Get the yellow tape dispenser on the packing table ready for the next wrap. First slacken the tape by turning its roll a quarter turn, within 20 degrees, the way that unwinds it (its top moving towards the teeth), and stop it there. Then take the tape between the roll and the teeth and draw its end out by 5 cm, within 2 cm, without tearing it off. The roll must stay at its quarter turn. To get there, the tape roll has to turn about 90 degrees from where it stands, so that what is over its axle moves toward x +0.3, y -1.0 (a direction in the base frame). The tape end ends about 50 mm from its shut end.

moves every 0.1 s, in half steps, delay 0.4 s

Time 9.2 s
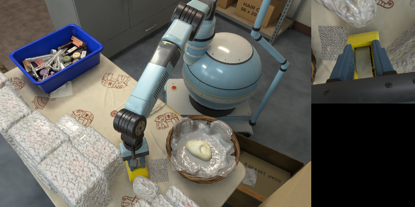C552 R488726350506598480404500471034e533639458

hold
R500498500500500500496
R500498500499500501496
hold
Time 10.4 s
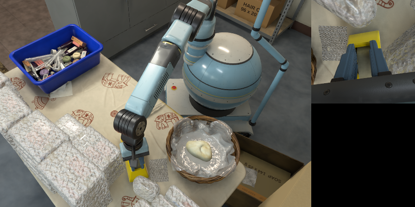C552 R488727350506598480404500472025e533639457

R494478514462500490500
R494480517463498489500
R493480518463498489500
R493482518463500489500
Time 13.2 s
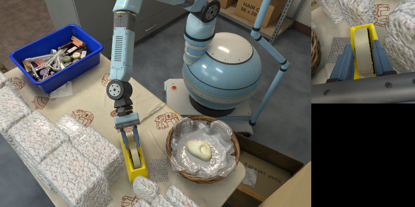C552 R482722370523557421404500472034e484623503

hold
R500498500500500500497
R500498500500500500496
hold
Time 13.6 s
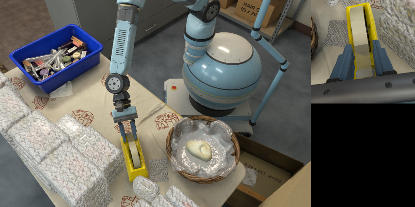C552 R479723377522564426404500472034e491615503

R500498500500500500497
hold
R500498500500502500497
hold
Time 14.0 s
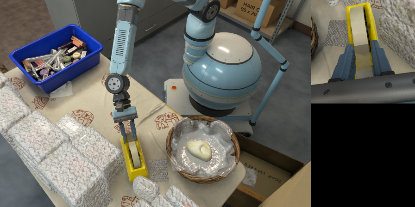C552 R479724377522564426404500471030e491615503

R497496500500500503497
hold
hold
R497498500501500501500
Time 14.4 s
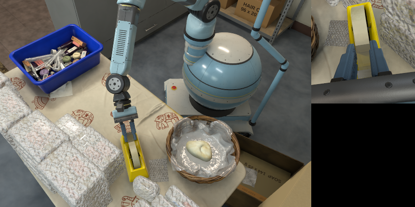C552 R480724377522564426404501472025e491615503

R499494501511500503500
R497488506521500507500
R496484513525500508500
R490484524524500507500
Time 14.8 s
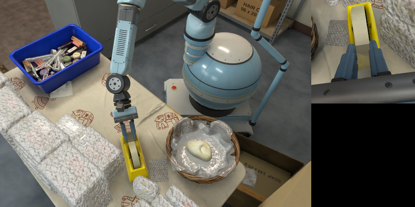C552 R480724377522564427404500472024e491615503

R487488533517500506500
R487494538
R485504538496500501500
R486512534487500499500
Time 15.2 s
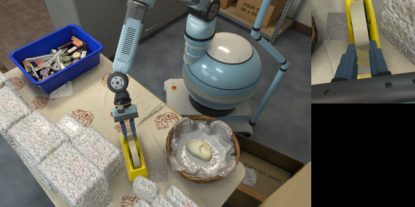C552 R479722379519575437404501472024e503609496

R489516526483500494500
R496514513482500496500
R497508506487500499500
hold
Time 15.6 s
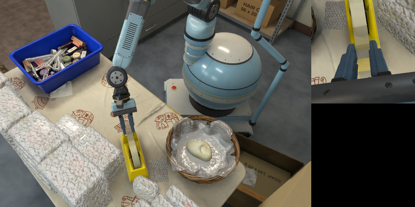C552 R477722387518577438404500472024e506605497

hold
hold
R499498499499502499507
hold
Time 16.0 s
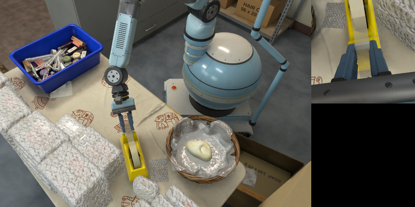C552 R476725389520570431404500471025e494609506

R497496500500500500500
hold
R500484506500500500540
R497466514500500500540
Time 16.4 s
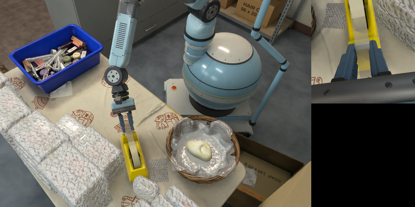C552 R476725389520569431404500472027e493609507

R494438525500500500540
R492418537500500500540
R489406542500500500536
R487408541
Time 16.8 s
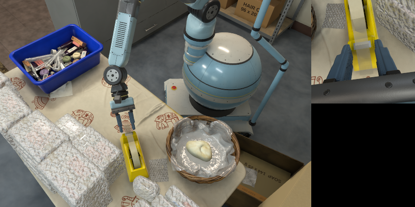C552 R476723390520569431404500472045e494608507

R492422534
R496444524
R499468513
R499486504
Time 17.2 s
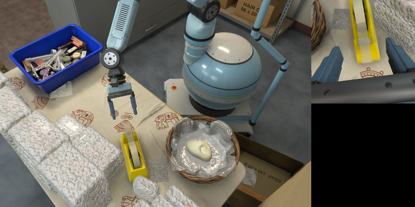C552 R474707398520569431404500472081e501598514

hold
hold
R503498500
hold
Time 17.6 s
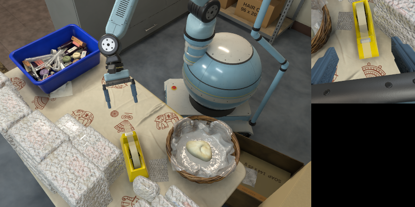C552 R472697402520569431404500472094e507591520

hold
hold
hold
hold
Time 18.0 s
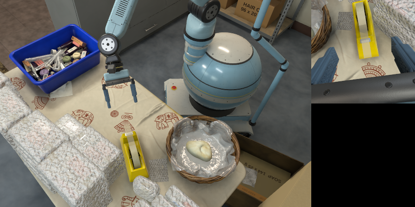C552 R472697402521569431404500472094e507591520

hold
hold
hold
hold
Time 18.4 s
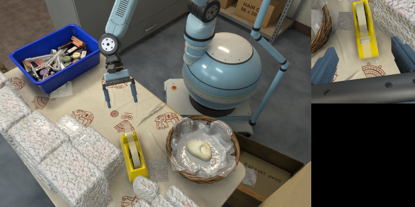C552 R472697402521569431404500472094e507591520

hold
hold
hold
hold
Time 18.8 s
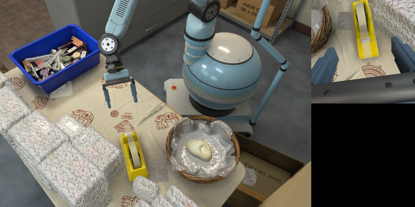C552 R472697402521569431404500472094e507591520

hold
hold
hold
hold
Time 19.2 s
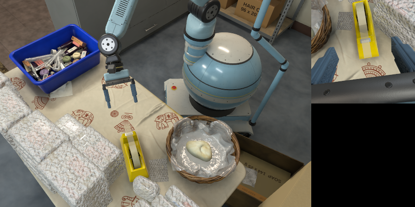C552 R472697402521569431404500472094e507591520

done
